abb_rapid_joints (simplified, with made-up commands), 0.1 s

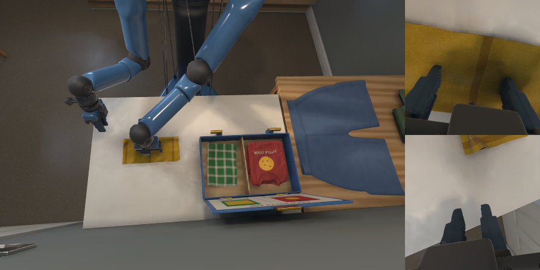R joints 34 2 124 11 -111 -115, 416 -399 88, 30 1 -95, 95 -8 30, 24. L joints -44 45 44 0 -89 45, 508 -204 14, 0 0 -100, 1 -100 0, 80. Torso joints 624. Base. Camera 751 -47 947, -31 9 -95, 6 100 7
T_ROB_R: MoveAbsJ [34.3,1.5,123.9,10.6,-110.9,-114.7], v10, fine, tool0;
T_ROB_R: g_MoveTo 23.8;
T_ROB_L: MoveAbsJ [-44.4,45.2,44.0,-0.1,-89.3,44.9], v10, fine, tool0;
T_ROB_L: g_MoveTo 80.0;
Set_torso [624.3];
Set_base [0.0,0.0,0.0];

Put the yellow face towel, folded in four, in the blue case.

T_ROB_R: MoveAbsJ [34.3,1.6,123.9,10.6,-110.9,-114.7], v10, fine, tool0;
T_ROB_L: MoveAbsJ [-44.4,45.4,43.2,-0.1,-88.7,44.9], v40, fine, tool0;
T_ROB_L: g_MoveTo 72.0;
Set_base [0.0,-0.1,0.0];
